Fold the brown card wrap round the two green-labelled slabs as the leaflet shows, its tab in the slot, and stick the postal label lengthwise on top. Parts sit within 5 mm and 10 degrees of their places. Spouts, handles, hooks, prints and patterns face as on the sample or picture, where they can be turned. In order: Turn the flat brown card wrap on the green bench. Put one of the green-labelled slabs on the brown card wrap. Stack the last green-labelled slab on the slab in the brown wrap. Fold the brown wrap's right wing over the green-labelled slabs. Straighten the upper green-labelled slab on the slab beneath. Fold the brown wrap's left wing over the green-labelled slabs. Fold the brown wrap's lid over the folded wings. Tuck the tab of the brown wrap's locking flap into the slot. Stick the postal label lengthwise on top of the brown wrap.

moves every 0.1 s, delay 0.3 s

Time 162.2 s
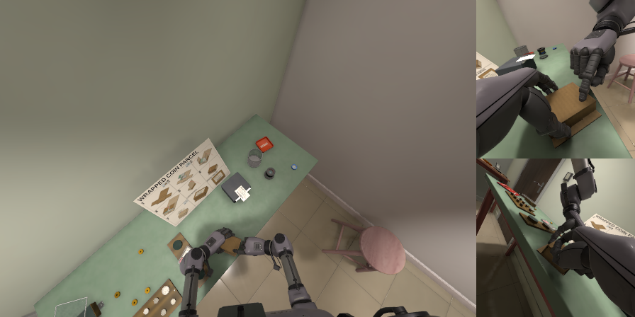C566 R508738226455589501411455503000t533578594i524588626m505540564r489538558l473536555e555647174 L486738233540591495449517415077t515499625i525405625m505408626r485411622l464415610e463644159

R526479490500509498500i502522496 L495486504498499500500t500509499i501494500m500488500r499487500l498490496
R520483493500507498500i502518496 L490477505499500502500t501509498i501493499m500488500l497485494
R512490495500505499500i501509497 L487469507501504506500i501495498r499491500l498490496
R505496498 L489470507503506507500m500497499r499494500l498493497
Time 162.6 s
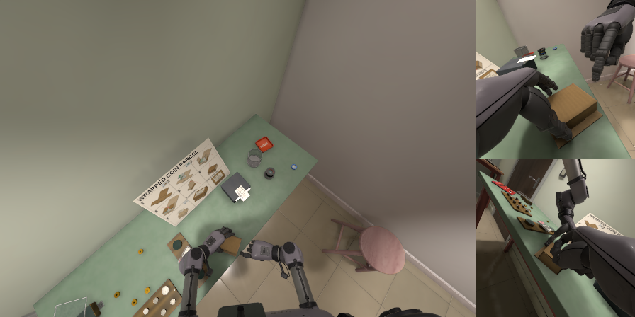C566 R518729222459591505410458513000t533578594i526601624m505540564r489538558l473536555e562640162 L485735234540591494450516415090t514505625i525400626m505402626r485404622l463411609e463643158

L492478505503506506500t500502499l499495497
L496487503502504504500l499496498
L498495502501502502500
hold
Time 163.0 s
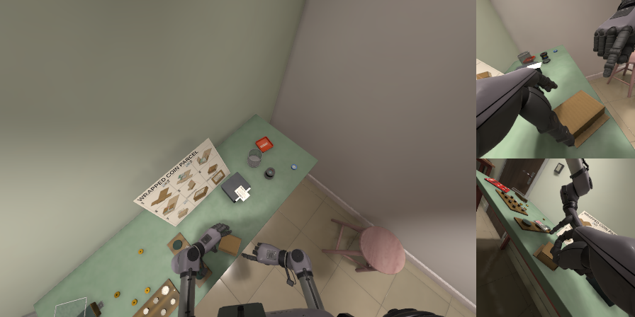C566 R521726221460591507410459517000t533578594i526610621m505540564r489538558l473536555e565638158 L480723236532595494443514419096t515511623i525399626m505394625r484394622l461401605e466640155

hold
hold
hold
hold
hold
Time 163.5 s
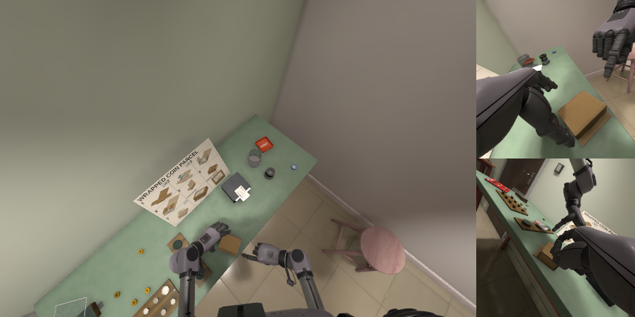C566 R521726221460591507410459517000t533578594i526610621m505540564r489538558l473536555e565638158 L480722237530595494441514420096t515512623i525399626m505394625r484393622l460398603e467640155

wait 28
Rt499492510i500500501m500499506
Rt496466527i500498502m500501526r500500502
Rt490438531i500496503m500530554r500501504l500500502
Rt487430519m500553552r500502506l500501504
Rt486442502m500562530r500502506
Rt491467495i500498501l500501503
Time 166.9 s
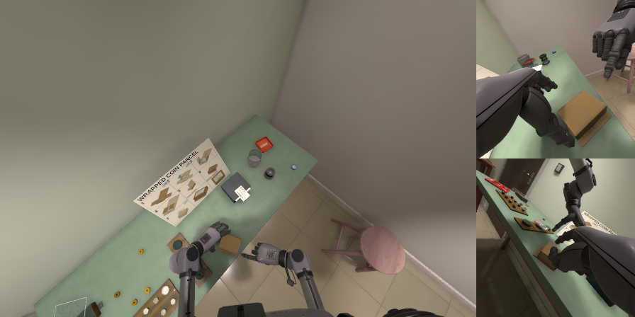C566 R521726221460591507410459517015t529546621i526609623m505543596r489538560l473536555e565638158 L480722237530595494441514420096t515512623i525399626m505394625r484393622l460398603e467640155

Rm500518499
Rm500506499
hold
hold
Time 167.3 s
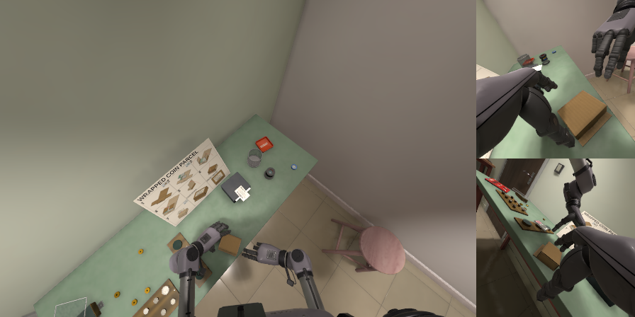C566 R521726221460591507410459517096t516490623i526606624m505604626r489540566l473537559e565638158 L480722237530595494441514420096t515512623i526399626m505394625r484393622l460398603e467640155

Lt512496502i501495498m500497500
Lt544466499i502478489m500485498r499494498l500499499
Lt559435483i504466480m500471492r498481491l499496497
Lt542413462i504465475m500464483r497475486l497488491
Lt496416453m500475485r497473482l496481484
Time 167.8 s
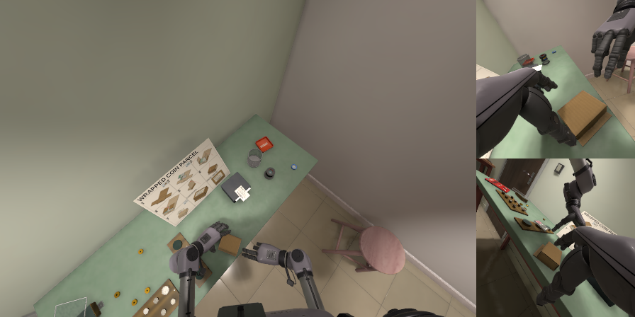C566 R521726221460591507410459517096t515488623i526606624m505606625r489540566l473537559e565638158 L480722237530595494441514420096t533504625i526393624m505388625r484392622l460398603e467640155

Lt478446468i501491491m500489491r499487490l496483485
Lt482478488i501495495m500492492r499490491
Lt490494498i501495494r499494494
Lt499499499l499497496
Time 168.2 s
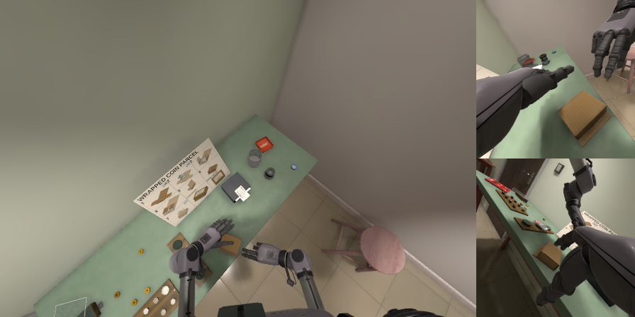C566 R521726221460591507410459517096t515488623i526606624m505606625r489540566l473537559e565638158 L480722237530595494441514420030t566403577i530362603m505353608r481361604l457383592e467640155

Lt497498499
Li500500499r500500499
R499499500t500508501i500499500m500498500 L500500499r500500499
R497498502500501503500t500511502i500495501m500494500 L497500497501500501500t500500501i500500499
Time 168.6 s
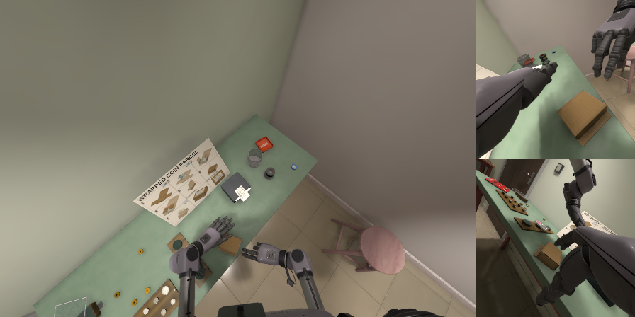C566 R521726221460591507410459517096t515488623i526606624m505606625r489540566l473537559e565638158 L480722237530595494441514420029t558397574i530359600m505347603r480355598l456378586e467640155

R493496505501502506500t500513501i499493501m500491500 L494501494503501503500i501496495
R489494510501503511500t500512500i499491500m500490500 L490502489504501505500t501501500
R486491515501505515500t500511500i499490500m500490500 L486502485505501507500r500500501
R487489521502507517500t500510500i499490500m500490500 L483502483506502508500t499499500
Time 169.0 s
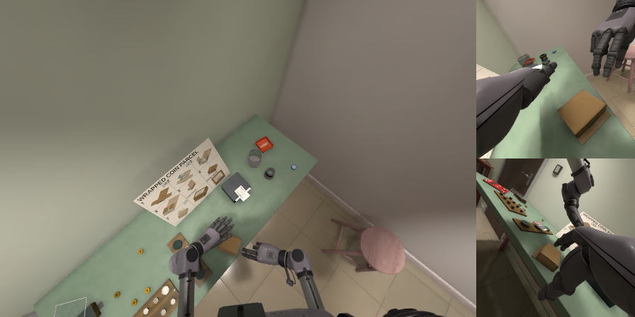C566 R520725222456589508412455518087t515499624i525600625m505600625r489540566l473537559e566638159 L478722236528596496441514421027t557397575i530362603m505347603r480355597l456378586e466639153

R488489525502508517500t500511500i499490500m500489500 L482503481506502508500
R492490529503510516500t500511500i499490500m500489500 L482503481506502509500
R496492532503511515500t500505500i499490500m500489500 L482503482507501509500r500500499
R502495535503513515500t500502500i499489500m500489500 L482503481507501508500r500499499
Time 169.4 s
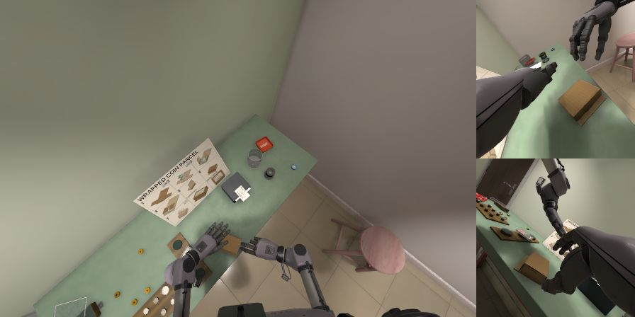C566 R513720231438577515427436524060t515512624i524587625m505587625r489540566l473537559e569642165 L471723229518598503437514423028t556396574i530360601m505347603r480355598l456378586e462635146

R505498537503514513500t500502500i500495500m500495500 L482503481506502508500r500500499
R510501541504516512500i500495500m500496500 L482504480506502509500
R514503541504517510500t499503500 L482504481506502509500
R517505541503517509500t500502500m500498500r500500499 L483504481506502509500
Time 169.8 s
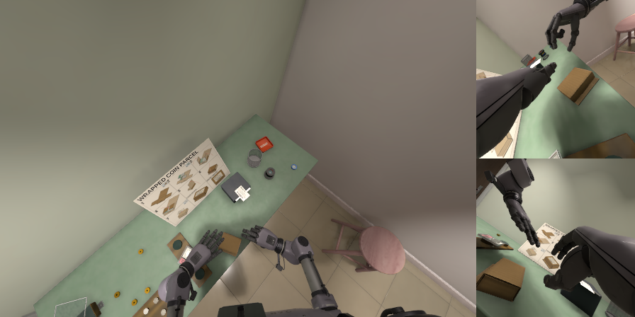C566 R513717246427561531447421532041t516518624i523575625m505574625r489540566l473537559e572646175 L463724221505599513434513426027t555396575i530360601m505347603r480355597l456378586e457629138

R518506539503516508500t499500500r500501500 L483503482506501508500
R518506534503514506500t500501500r500501500 L486502486505501506500
R514505524502511503500r500500501 L490502490504501505500
R508503513501506502500r500499500 L494502494
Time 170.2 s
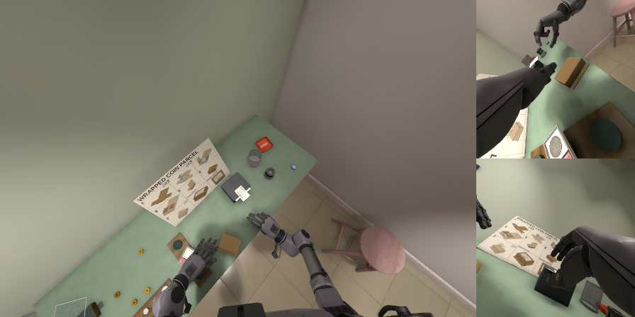C566 R520719265429549551468414539037t515521624i523572625m505572625r489540566l473537559e574651190 L455726213493597522431511429027t555396575i530360601m505347603r480355597l456378586e452623132

R503501505500503501500 L498501497501500501500
hold
hold
hold
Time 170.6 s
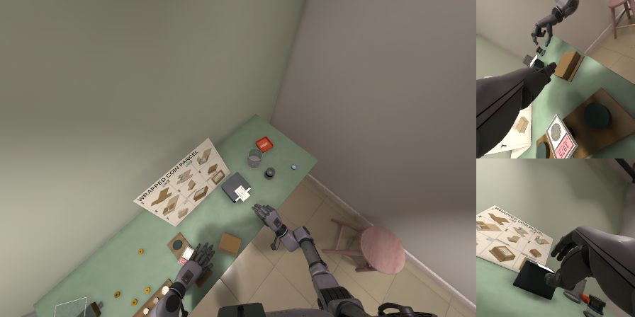C566 R524720272433545559475412540036t515521624i523572625m505572625r489540566l473537559e574652196 L452726211489596525430511430027t555396575i530360601m505347603r480355597l456378586e449622130

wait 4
R499500500
hold
hold
hold
B501498505
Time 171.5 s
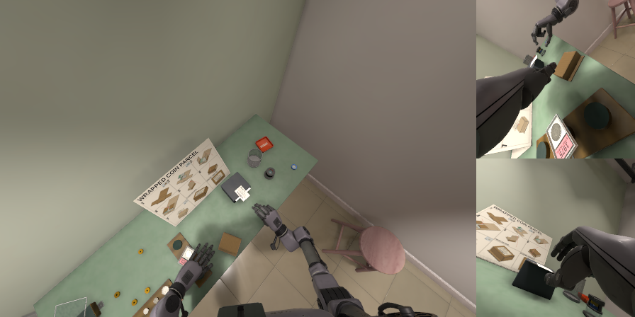C566 R524720272434546559475412540036t515521624i523572625m505572625r489540566l473537559e573652196 L452726211489596525430511430027t555396575i530360601m505347603r480355597l456378586e449622130

B503492518
B505486533
B506484540
B505487532
hold
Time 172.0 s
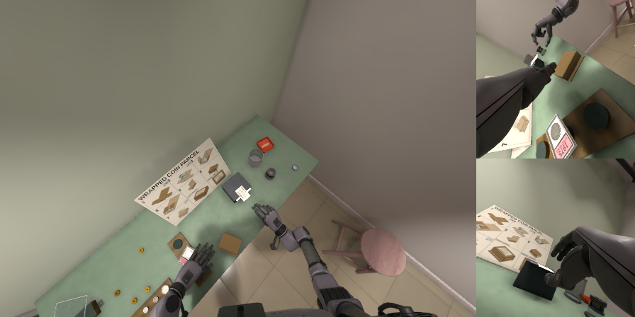C566 R523720273432546558474412540036t515521624i523572625m505572625r489540566l473537559e576652200 L453726210488596525431511428027t555396575i530360601m505347603r480355597l456378586e454621129

hold
hold
hold
hold
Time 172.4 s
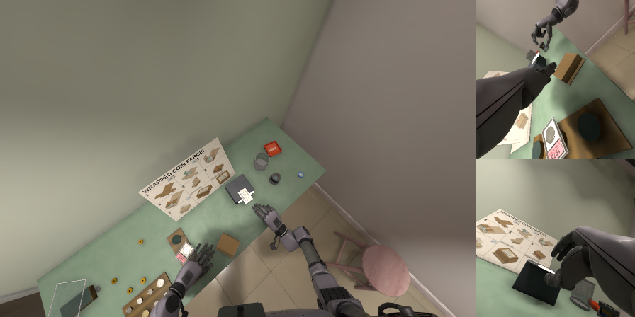C565 R522721277433546559475412540036t515521624i523572625m505572625r489540566l473537559e572653201 L451727215489596525430511429027t555396575i530360601m505347603r480355597l456378586e448622134

hold
R499500501i500499500
R497503506t500504500i500496500m500496500
R493505513t500505500i499495500m500495500
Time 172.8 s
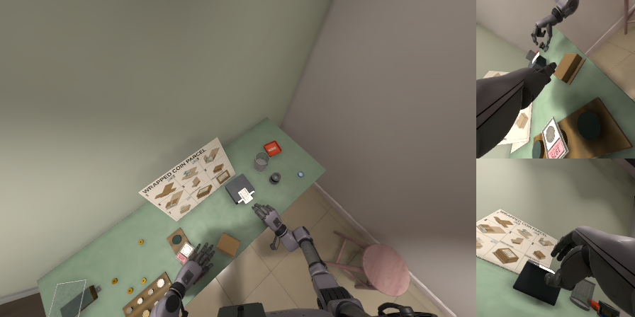C566 R522721276433546559475412540036t515521624i523572625m505572625r489540566l473537559e572653201 L451727215489596525430511429027t555396575i530360601m505347603r480355597l456378586e448622134

R489506520i499495500m500495500
R486507523t500504500i499494500m500495500
R486506522t500504500i499494500m500495500
R488503518t500504500i499494500m500495500
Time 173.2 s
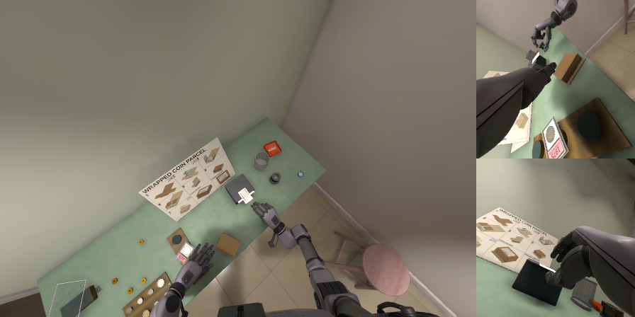C566 R519723281433546559475412540027t515526624i522567626m505567625r489540566l473537559e570654207 L451727215489596525430511429027t555396575i530360601m505347603r480355597l456378586e448622134

R492501512t500504500i499494500m500495500
R495501507t500504500i499494500m500495500
Rt500504500i499494500m500495500
Rt500504500i499494500m500495500
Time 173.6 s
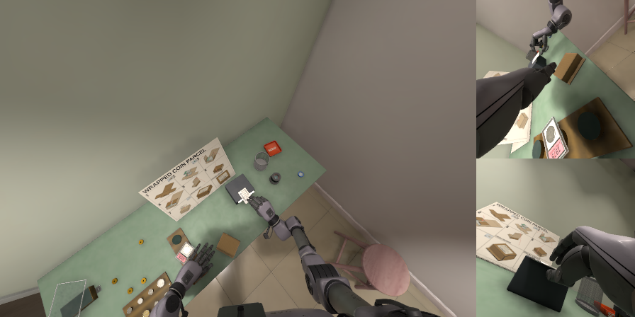C566 R514724289433545559475412540015t515530624i522560626m505561625r489540566l473537559e566655217 L451727215489596525430511429027t555396575i530360601m505347603r480355597l456378586e448622134

Rt500505500i500495499m500495500
R500499500t500505500m500495500
Rt500505500m500496500
Rt500502499m500499499
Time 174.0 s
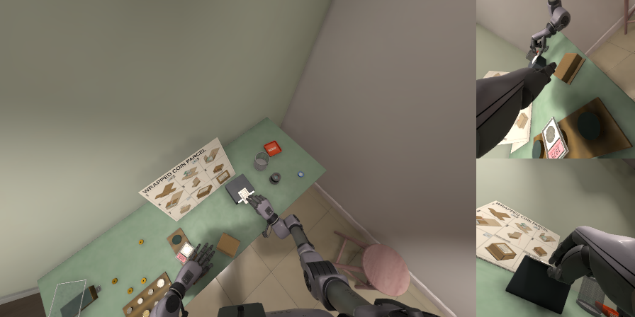C566 R514724290433546559475412540003t515535624i521552626m505555625r489540566l473537559e565655218 L451727215489596525430511429027t555396575i530360601m505347603r480355597l456378586e448622134

Rt501507498i500496499m500497498r500501499l500500499
Rt501512495i499493497m500494496r500500497l500500497
Rt501513495i499492497m500493496
Rt501513495r500500497l500500497
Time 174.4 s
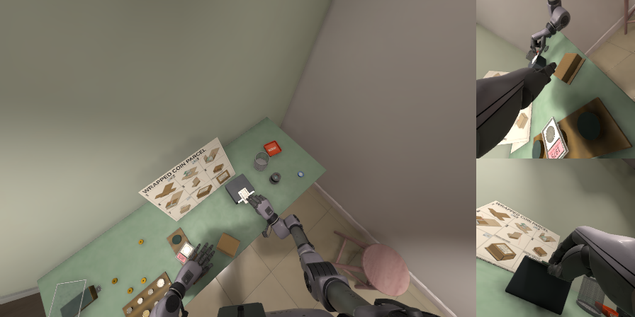C566 R514724290433546559475412540000t515538624i521552625m505553625r489540566l473537559e565655217 L451727215489596525430511429027t555396575i530360601m505347603r480355597l456378586e448622134

Rt501512496i499492497m500493497r500500497l500500498
R501499499r500500497l500500498 L500501500
R502496497r500500497l500500498 L501502500
R503492495i499492497r500501497l500501498 L501503501
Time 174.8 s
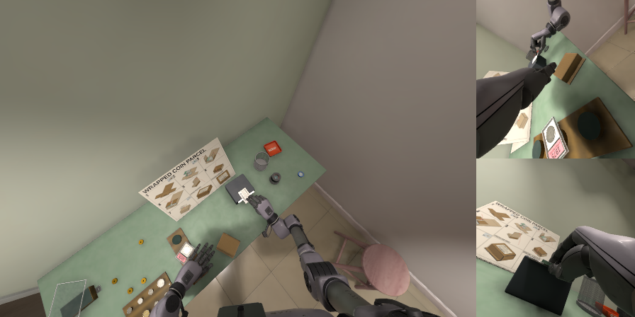C565 R513724290433545559475412540000t515540623i521551625m505552625r489540562l473538555e565655217 L451727215489596525430511429027t555396575i530360601m505347603r480355597l456378586e448622134

R505488491r500501497l500501498 L502504501
R506486486500499500500i499491497l500501498 L502505501
R504484481500497500500 L501505502
R501487472500494500500r500501499l500501499 L501505502
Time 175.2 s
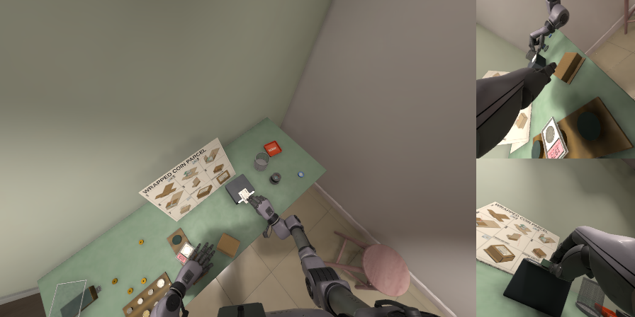C565 R515721288433546559475412540000t515540624i521551625m505551625r488541558l473538553e567654210 L451728215489596525430511429027t555396575i530360601m505347603r480355597l456378586e449623135

R496491462500491500500 L502505501
R489495457501489501500 L502505502
R482498455501487501500 L501506502
R475501456500487501500t502512496r500501499l500501499 L500506502
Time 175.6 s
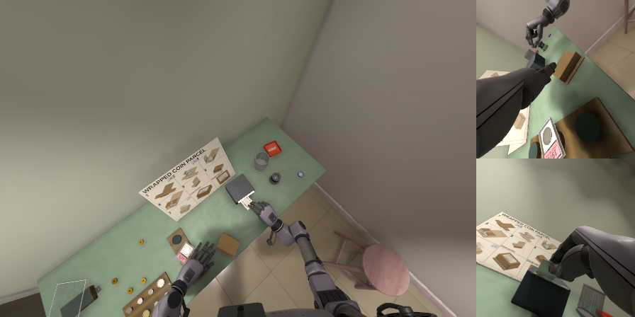C566 R515715276429547553471412538000t515540624i521550625m505551625r488542556l472539551e570652196 L452731216489596525430511429027t555396575i530360601m505347603r480355597l456378586e449625136

R471503458500487500500 L501505501500501500500
R469504458500486500500 L501505502
R470505458500486500500 L501505502
R472507460500487500500 L501505502
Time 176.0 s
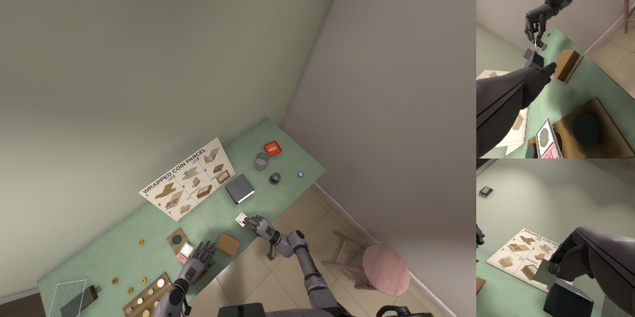C566 R505715257420546539465412532000t515540624i521550625m505551625r488543556l472540551e566651188 L452733217489596525430511429027t555396575i530360601m505347603r480355597l456378586e449627138

R475509464500488500500 L502505502
R482510474499490500500 L501504502
R488509483500493500500
R493506491500496500500 L500501500
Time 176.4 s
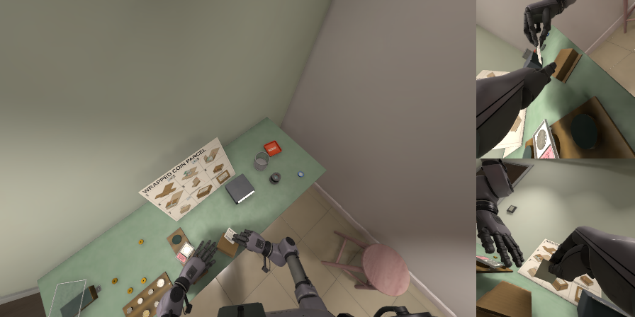C566 R493718239414546524460412525000t515540624i521550625m505551625r488543555l472540550e559650185 L453735218489596526430511430027t555396575i530360601m505347603r480355597l456378586e450628140

hold
hold
hold
hold
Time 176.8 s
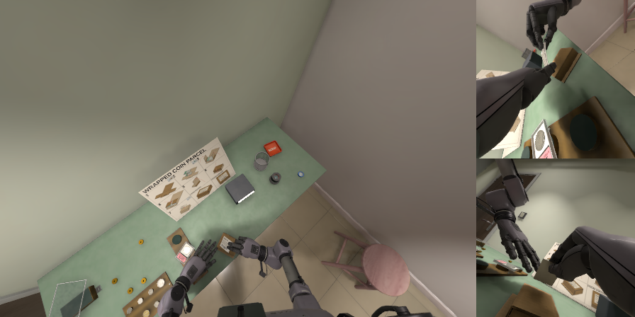C566 R490721234413546518458412522000t515540624i521550625m505551625r488543555l472540550e556651187 L453736218489596525430511430027t555396575i530360601m505347603r480355597l456378586e450629140

R501504500500499500500
R501507500 L501500501
R501511501500499499500 L504502504
R502514500499499498500 L509504506
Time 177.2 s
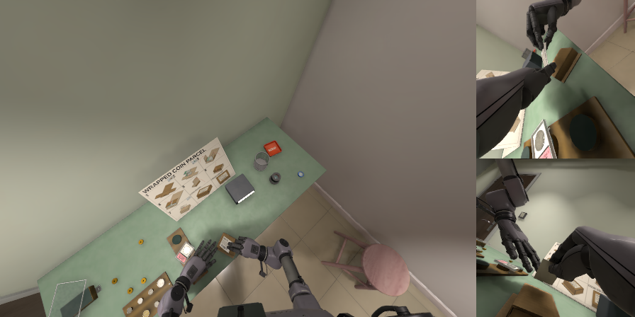C566 R490721234413546517458412522000t515540624i521550625m505551625r488543555l472540550e556651188 L453736218489596526430511430027t555396575i530360601m505347603r480355597l456378586e450629140

R505514500498499496500 L514505508
R506513498497499493500 L516507510
R505512497496499491500 L515509509
R503511498496500491500i499491496m500495498 L512510508500501500500
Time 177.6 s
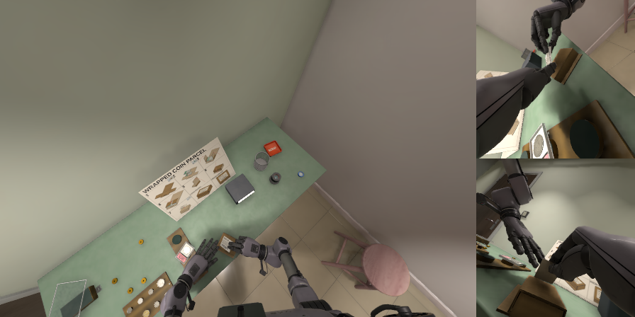C566 R491727234414548516455413523000t515540624i521550625m505551625r488543555l472540550e557653194 L456737220489596526430511430027t555396575i530360601m505347603r480355597l456378586e454630142

R502507499497500493500 L508513505
R501504500498500496500 L504514503
L501511501i500497496
L500509500i500498497
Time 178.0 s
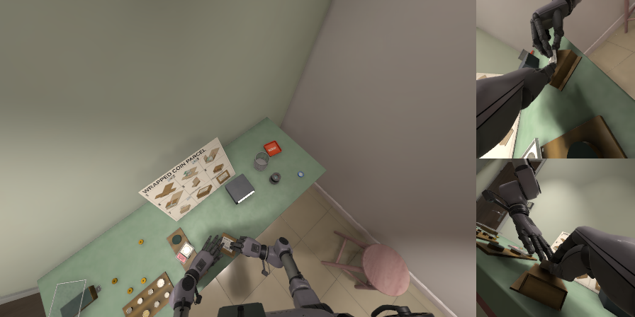C566 R493732233420559512445421526000t515540624i521550625m505551625r488543555l472540550e557652190 L461742224489596526429511430028t555396575i530360601m505347603r480355597l456378586e458634147

hold
hold
Li500503503
L501504499498500503500i500501500
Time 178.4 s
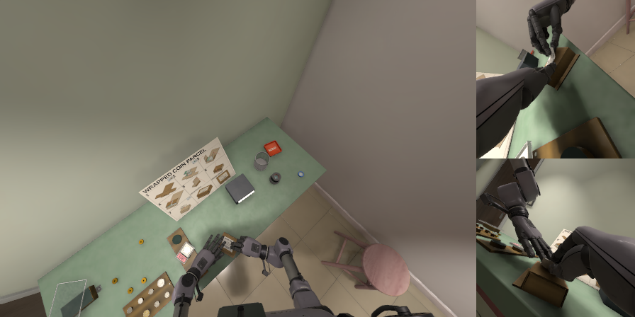C566 R493732233421560512444421527000t515540624i521550625m505551625r488543555l472540550e557652190 L461744224491596527430513430030t555396575i530356596m505347602r480355597l456378585e456636148

Li500504503
Li500501499
Rt502509497i499493497m500497498 Li500504502
R499499500t501503499i500498499m500499499 Li500503501l500499498
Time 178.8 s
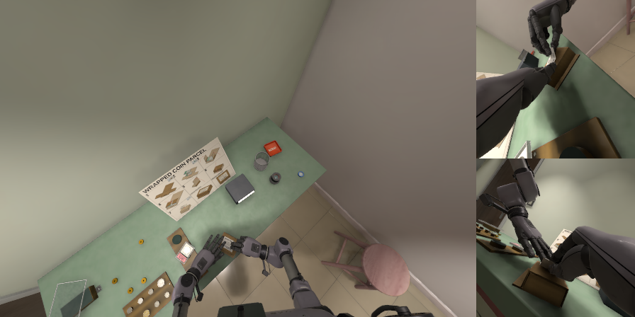C566 R493732233421560512444421527000t515540624i521550625m505551625r488543555l472540550e557651190 L462744224492596527430514430030t555396575i530356596m505347602r480355597l456378585e456636148

Rt500499500i500501500m500501500 Li500501498
Li500502500
Rt500499500i500501500m500501500 Li500500499l500499499
Rt500499500m500501500 Lm500501501
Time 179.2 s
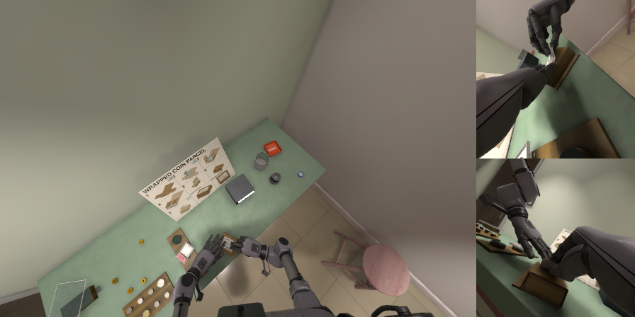C566 R493732233421560512444421527000t515539624i521552625m505551625r488543555l472540550e557651189 L462745224491596527430513430030t555396575i530356594m505346602r480355597l456378586e456636149

Rt500497500i500503500m500503500 Li500501502
Rt500492500i501508500m500508500r500499503l500499502 Lm500502502l500498498
Rt500487500i501511500m500511500r500499505l501498505 Li500502503
Rt501487500i501509500r500499506l501498506 Li500502504m500503503
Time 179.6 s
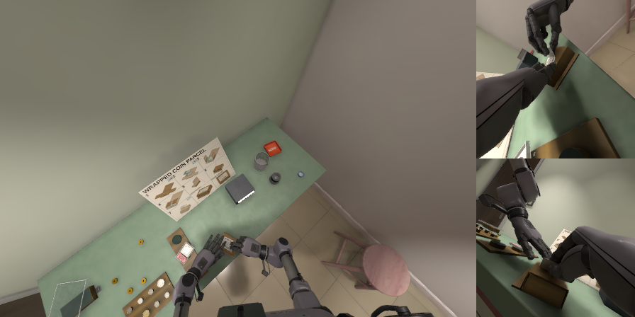C566 R493732233421560512444421527001t515537624i521553625m505553625r488543555l472540550e557651189 L462745224490596527430512430031t555396575i531355592m505345600r480355597l456378585e457636149

Rt501490500r500499506l500498505
R501501499t500491501r500499505l500499504 Li500503504
Rt500491501r500499504 Li500503504m500503504
Li500503504
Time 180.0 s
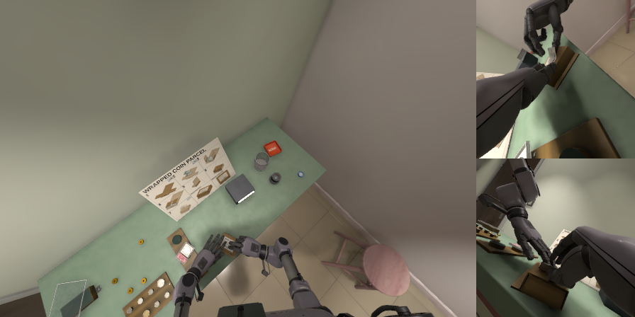C565 R492732233421560512445421527020t515529623i522564625m505564625r489541562l473538557e557651190 L462745224490596527430512430031t555396575i531354593m505346600r480355597l456377585e457636149

R501501499t500491502 Li499503505m500503504
R501500499t500490502
R500499499t499490502 Lm500503504
R500499499t499491502 Li499505507
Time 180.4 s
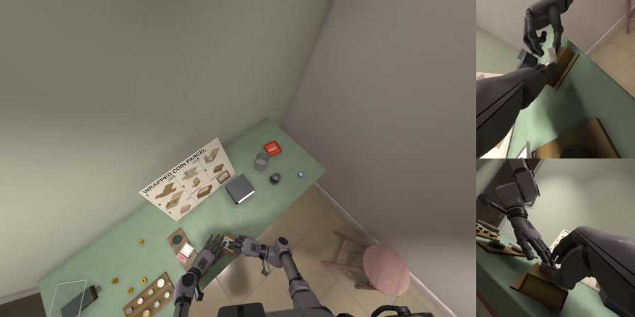C565 R492731233421560512445421527021t516528623i522564625m505564625r489540566l473537559e556651189 L462745224491596527430513430031t555396575i531355594m505346601r480355597l456377585e457636149

R501499499 Li499506507
R501499499 Li499506507m500502502
Rt500494501 Li499506507
Rt500495501
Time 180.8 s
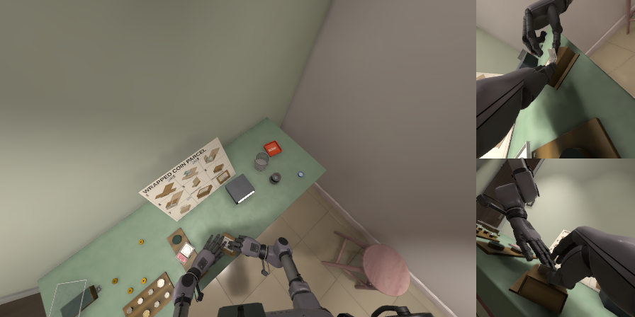C566 R492731233421560512445421527024t515525624i522564625m505564625r489540566l473537559e556651188 L462744224491596527430513430030t555396575i531355595m505346602r480355597l456377585e457636148

Rt500496501 Li499506507m500503503
R502501499t500497501
R505501497
R510501495t500497500 Lm500502502
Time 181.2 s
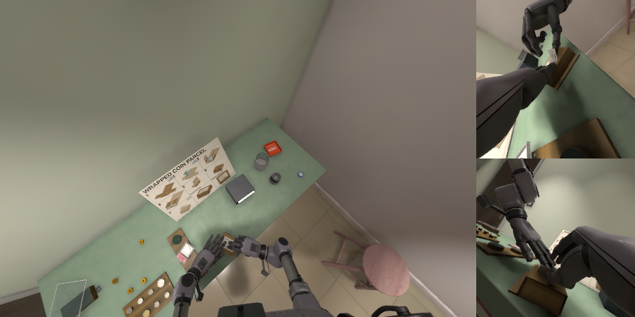C566 R492730233421560512445421527025t515524625i522564625m505564625r489540566l473537559e556651188 L462744224491596527430513430030t555396575i530355596m505347602r480355597l456377585e456636148

R518500491t501498500 Li499507507
R523499488
R517499491
R509499496t500501500
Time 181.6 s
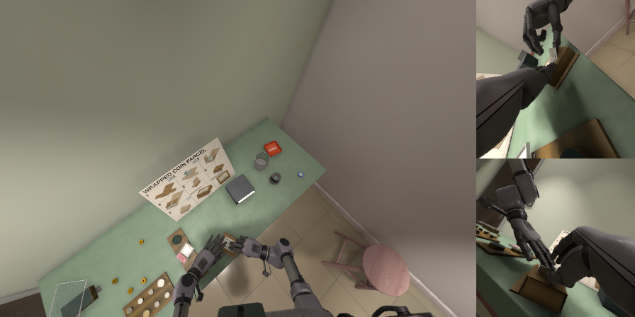C565 R496730232421560512444421527024t515525625i522564625m505564625r489540566l473537559e559651187 L462744224491596527429513431030t555396575i530355595m505347602r480355597l456377585e457636148

Rt500504499
R501500500t500505499 Li499508508
Rt500504499
Li499508509m500501502
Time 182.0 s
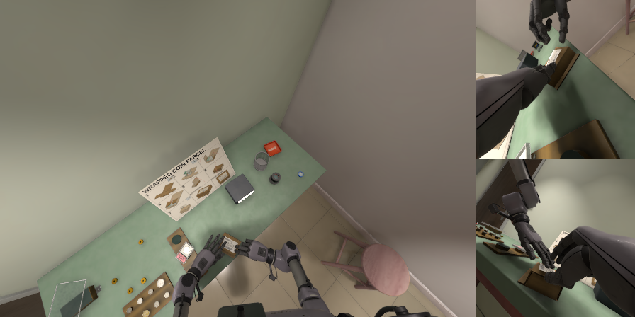C566 R501730229421560512444421527025t515525625i522564625m505564625r489540566l473537559e562650185 L462744224491596527429513431030t555396575i530355595m505347602r480355597l456377585e457636149

hold
R500500500 L498503499
R506497497 L499497500i499509510m500503502
R513492493 L500490501i499509510m500503503
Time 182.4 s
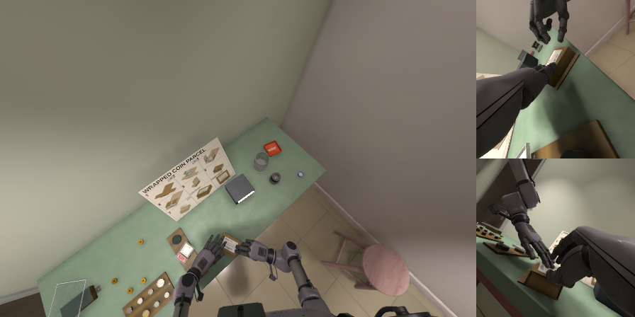C566 R501730229421560512444421527021t515528624i522564625m505564625r489540566l473537559e562650185 L462744224491596527429513431030t555396575i530355595m505347602r480355597l456377585e457636149

R522485488 L504487498496499498500m500500499
R526480487 L508487494495498494500i499507506m500498497
R527475487 L512492491494497489500i500498497m500497497
R523473489 L516500486493497487500i501493492
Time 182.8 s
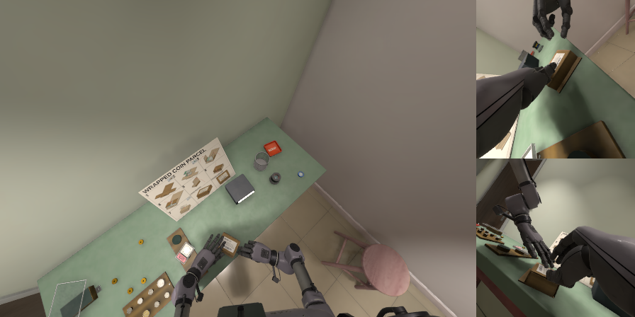C565 R506727227421560512444422527021t515528624i522564625m505564625r489540566l473537559e567647180 L463741224492597525430512430025t555396575i529363604m505349605r480355597l456377585e459634147

R515479493 L516508483494497488500i501492492
R508487496 L516512482497497490500i501495495
R503495498 L511515486499498494500
L506516490500499497500
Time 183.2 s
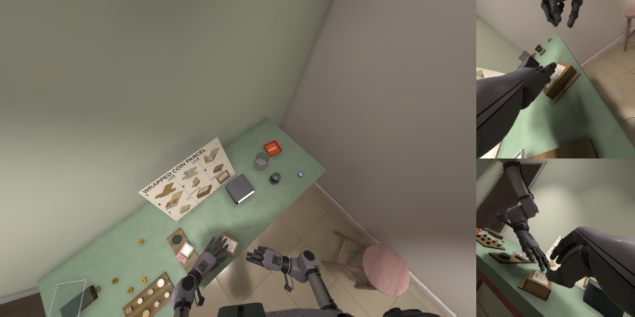C566 R516716222421560512444422527021t515528624i522564625m505564625r489540566l473537559e576640170 L470740218508598516435517426029t555396575i530359599m505346602r480355597l456377585e458633146

R500500501 L502517495
L500518499
L499515500
L500514500m500505506r500501502
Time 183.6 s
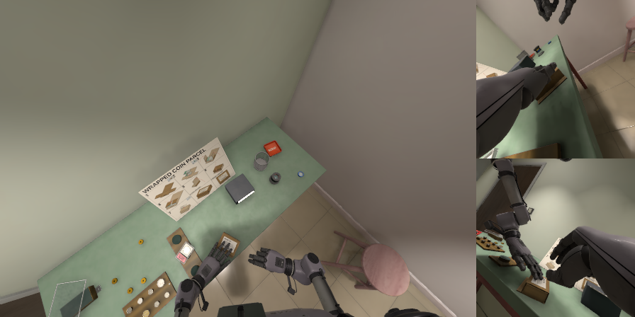C566 R517715222421560512444421527021t515528624i522564625m505564625r489540566l473537559e577639169 L473747214513598517438521424031t555396575i530356596m505344599r480355597l456377585e455635148

L500512499r500502503
hold
Li499507508m500510512r501505506
Li499507509r501505507
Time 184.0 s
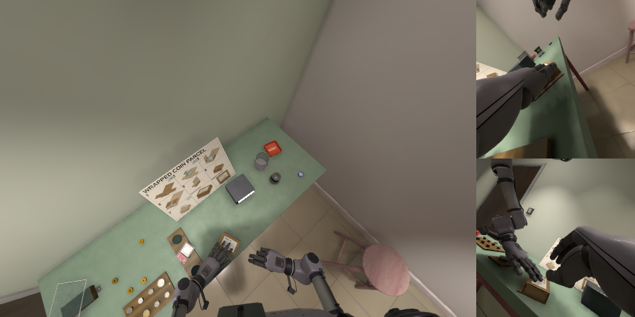C566 R517715222421560512444421527021t515528624i522564625m505564625r489540566l473537559e577640169 L473750214516597520439525425035t555396575i531352591m505340594r479351591l456377585e452638151

Li499508510m500511513r501506507
Li499508510m500512513r501507508
Lm500512514r501508509
R501500501 Li499508510m500512514r501507508
